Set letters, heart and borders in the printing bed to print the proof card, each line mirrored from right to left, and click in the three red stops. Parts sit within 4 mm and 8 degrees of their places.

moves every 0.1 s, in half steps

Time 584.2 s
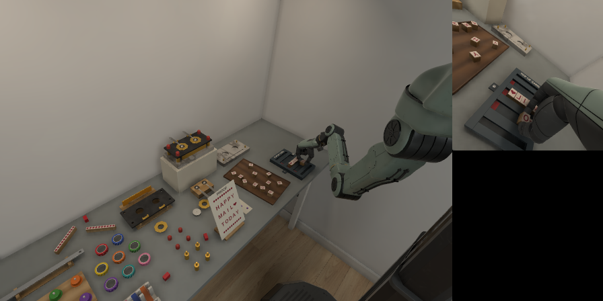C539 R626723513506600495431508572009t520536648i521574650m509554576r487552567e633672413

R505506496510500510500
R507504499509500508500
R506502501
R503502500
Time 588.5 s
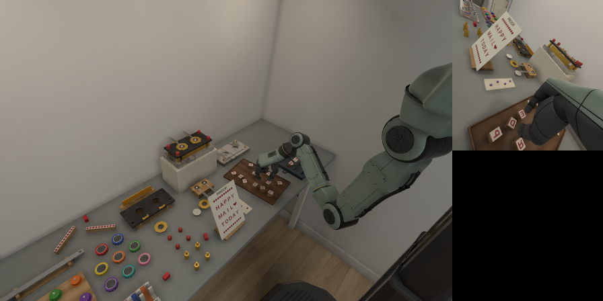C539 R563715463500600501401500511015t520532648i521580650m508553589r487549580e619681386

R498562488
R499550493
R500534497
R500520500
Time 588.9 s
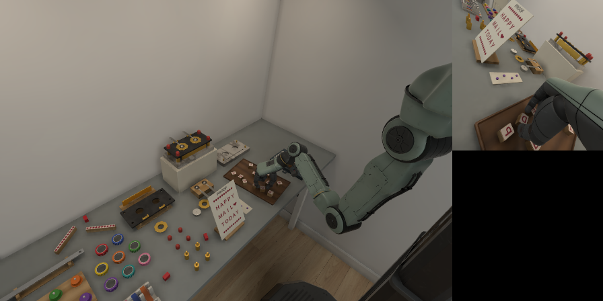C539 R562726461500600500401500511015t520532648i521580650m508553590r487549580e620681383

R500508500
hold
hold
R500500500
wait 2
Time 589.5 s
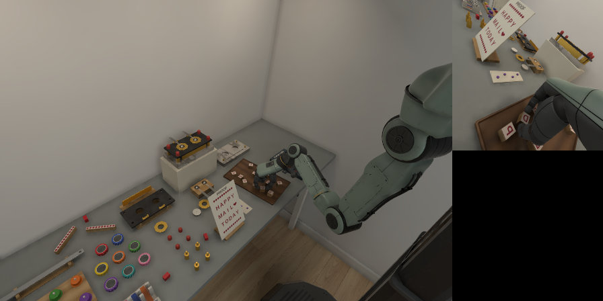C539 R562727462500600500401500511015t520532648i521580650m508553590r487549580e620682383

hold
Rt500502500i500498500
R502502499t500503500i500497500
Ri500496500
Rt500503500i500496500
Ri500496500
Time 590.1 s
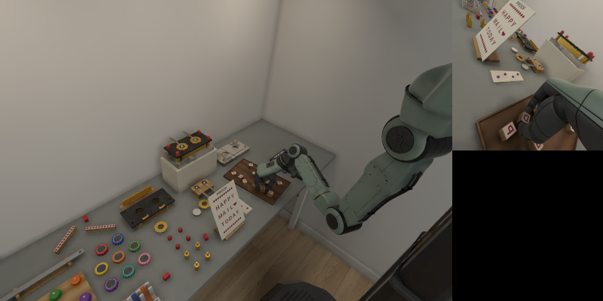C539 R563727461500600500401500511010t520535648i521576650m508553590r487549580e620682382

Rt500499500i500499500
Rt500504499i501495498m500500499r500500499
R500496500t501510498i502490497m500500496r500500496
R500474500t501513497i502489497
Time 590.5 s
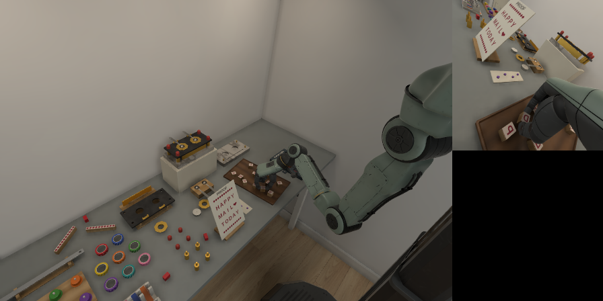C539 R563726461500600500401500511008t520536648i521574649m508553587r487549577e620682382

R502446503m500500496r500500496
R517418515502504499500t501513497i501488497m500500496r500500497
R536406530502512499500m500500496r500500497
R564426551498520497500m500500496r500501497
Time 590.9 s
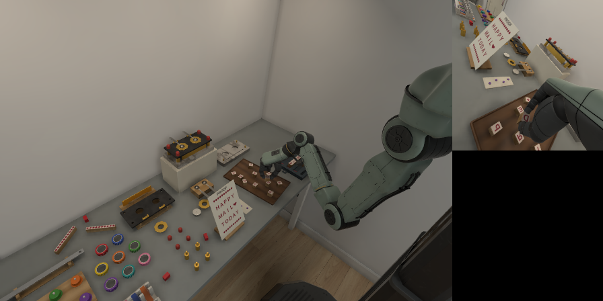C539 R566711465500600501401500515008t520537648i521575650m508553583r487549573e620681386

R590456571495528497500m500500496r500501497
R602482583495532497500
R604500586495532494500m500500497r500501497
R604508583497532492500
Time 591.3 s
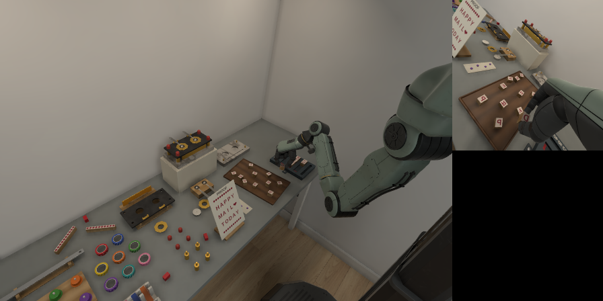C539 R587705481502600497407503537008t520537648i521575650m508553578r487550570e623679397

R604508583497534492500m500501497
R604510583498534491500r499501499
R604514583499534493500
R601524578499532493500
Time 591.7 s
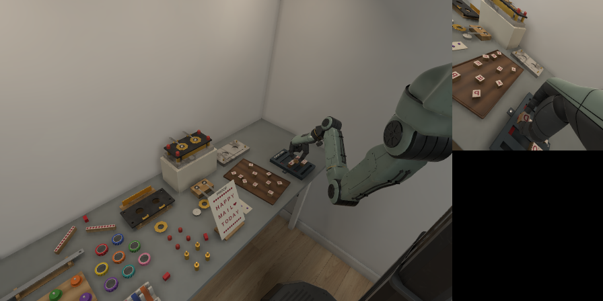C539 R613708501505600493421509561008t520537648i521575650m508554575r486552568e628675408

R590534569501528494500
R556546542502518496500
R521550517502508496500
R502532503
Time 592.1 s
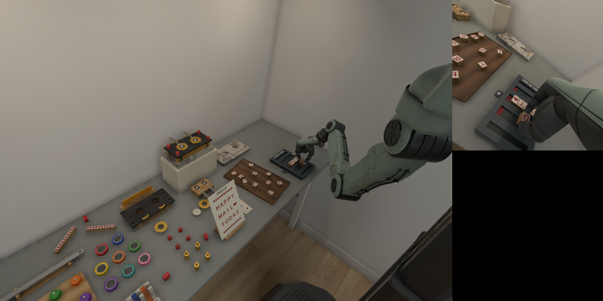C539 R624717509507599491429511569008t520537648i521575650m508554575r486552568e632672413

R499512498
hold
hold
hold
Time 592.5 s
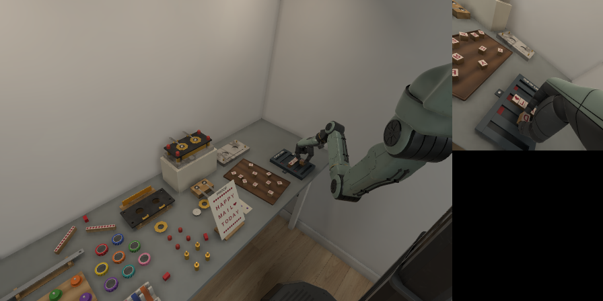C539 R624718509507599492429511570008t520537648i521575650m508554575r486552568e632673412

hold
R498516501502502499500
R498530501502506499500
R500526500
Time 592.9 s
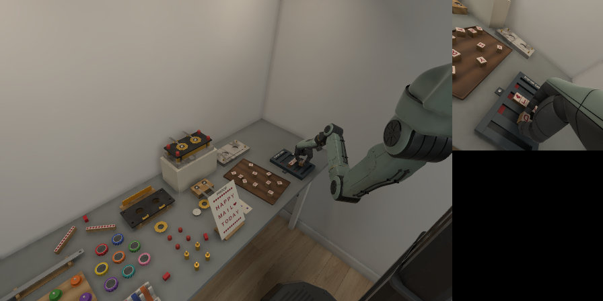C539 R623722509508599493431511571008t520537648i521575650m508554575r486552568e631673411

R500514500
R498506501502500499500
R496502501
R497502500505500503500
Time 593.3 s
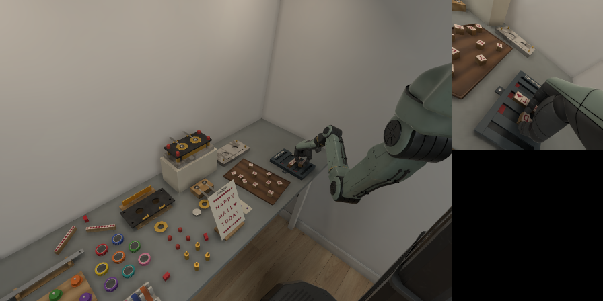C539 R623723509508599494431510572008t519537648i521574650m508554575r486552568e631673410

R503504498510500510500
R507504499510500510500
R508504501507500509500
hold
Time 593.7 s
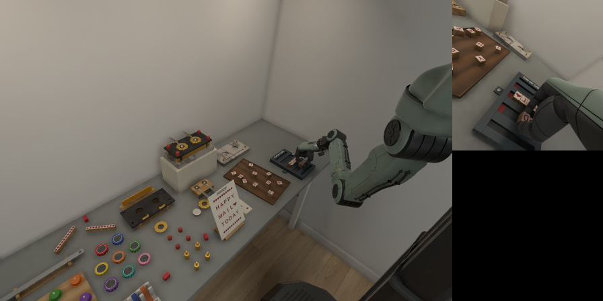C539 R624724509502600500430501572008t520537648i521574650m508554575r486552568e632675407

R503502500
hold
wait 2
Rt501506498i501494498
R500502500t500499500i500499500
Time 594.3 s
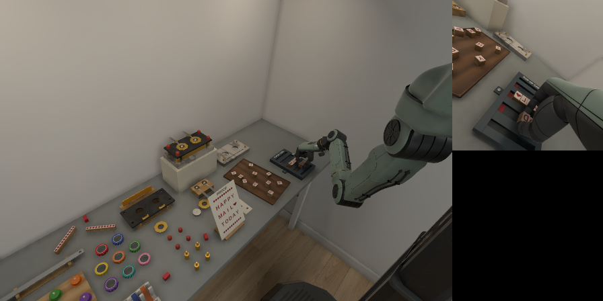C539 R624724509501600500430501572009t520536648i521575650m508554575r486552568e632675407

Ri500501500
hold
Rt500499500i500501500
Ri500501500
Rt500497500i499503500
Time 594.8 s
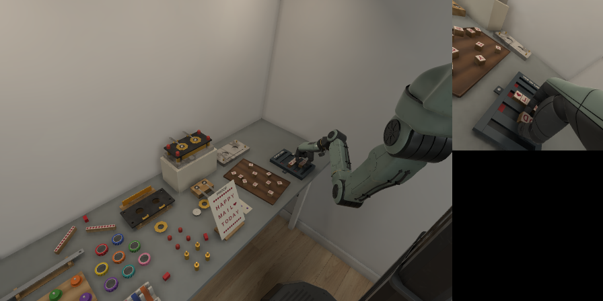C539 R624725509501600500430501572012t520534649i521577650m508554575r486552568e632675407

hold
Rt500499500m500499505r500498504
Ri500501500r500499506
R500496500r501499506
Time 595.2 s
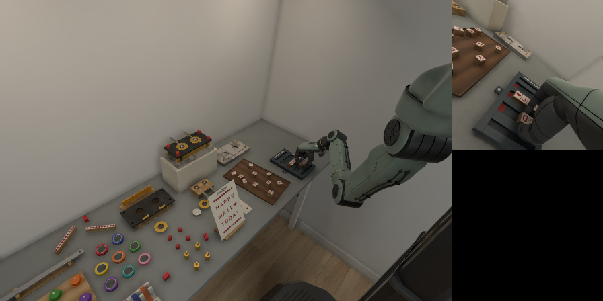C539 R624725509501600500430501572015t520532649i520579650m508553580r486550573e632675407

R500474500i500501500m500500503r501499504
R494446499m500501504r500499503
R471424492501496502500m500501505r500499503
R441416483501490502500r500499503
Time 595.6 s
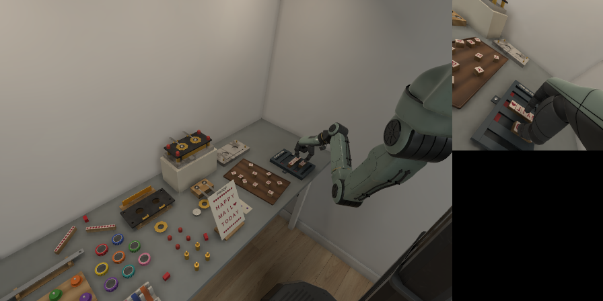C539 R620712508500600501429499570015t520532649i520580650m508553585r486549577e632675407

R408442474500486500500m500500503r500500503
R383476468497482500500m500500503r500500502
R372498464497480500500
R369506464498482501500m500500502
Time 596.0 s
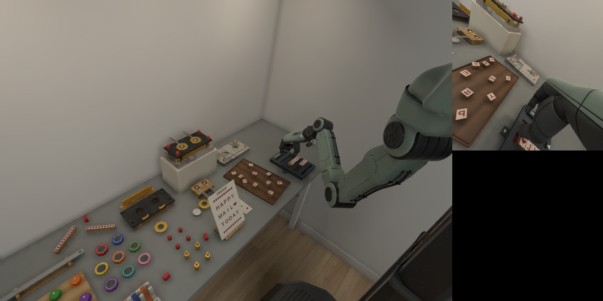C539 R594706501501600501420501560015t520532649i520580650m508553588r486548579e625676405

R370512462498482501500
R373512463498482501500m500499501
R379514463500482503500
R386518466500484503500
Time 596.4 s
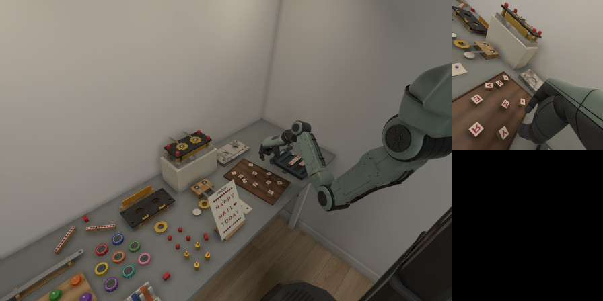C539 R567709493501600500413501549015t520532649i520580650m508552589r486548579e617676403

R411518471500488503500
R438516480501492502500
R470510491501496502500
hold
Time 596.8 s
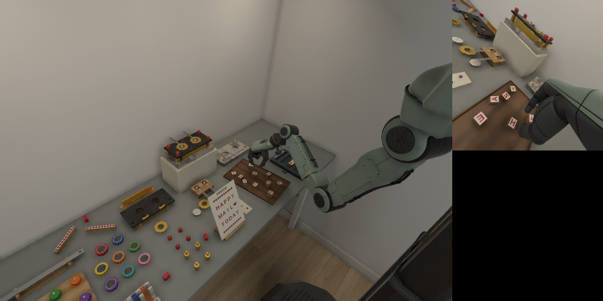C539 R556712489501600500411501545015t520532649i520580650m508552589r486548579e613676402

R501500502
hold
hold
hold
R496528495
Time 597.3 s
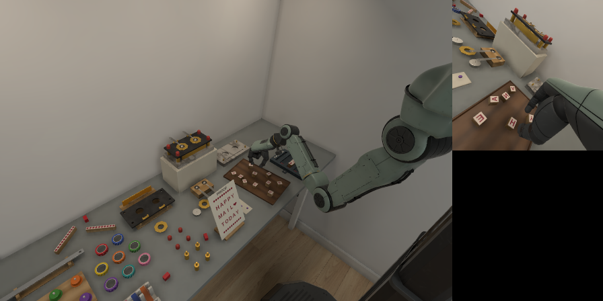C539 R556712490501600500411500545015t520532649i520580650m508552589r486548579e613676402

R495556491
R497562490
R498552494501500502500
R498536497
